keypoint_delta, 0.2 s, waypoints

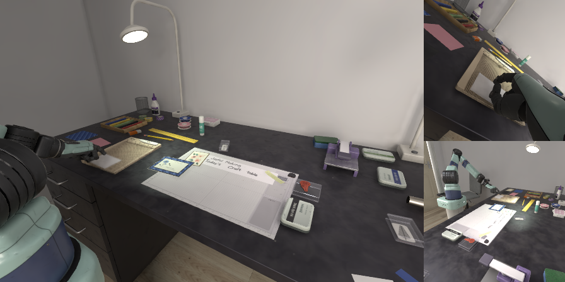R -443 387 655, 15 96 24, 50 -29 82, 0, tips 32 78 95, 29 110 121, 6 40 64, -10 38 59, -22 38 54. Camera 404, -1 41 91, 100 2 0

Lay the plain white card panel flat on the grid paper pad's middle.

R492500490499500500500500500t500500500i500500500m500500500r500500500l500500501
